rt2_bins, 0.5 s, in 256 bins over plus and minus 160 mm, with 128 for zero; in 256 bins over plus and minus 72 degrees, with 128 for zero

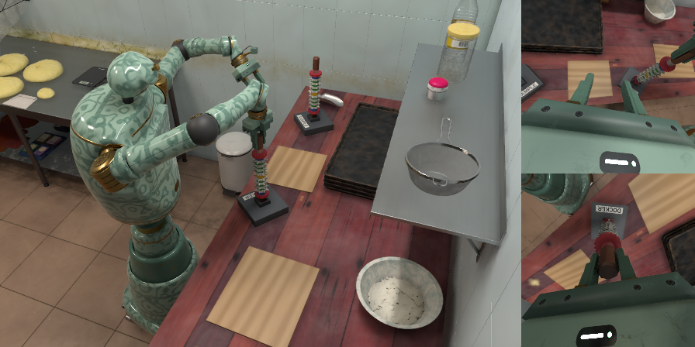R 467 66 1144, 0 0 -100, 61 79 0, 31. L 453 329 1208, 59 -38 -71, -53 -85 1, 50. Base. Camera 614 -1205 2120, -9 75 -66, 100 8 -4

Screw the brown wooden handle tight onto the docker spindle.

0 128 128 128 128 128 130 154 128 128 128 128 128 128 138 128 128 128
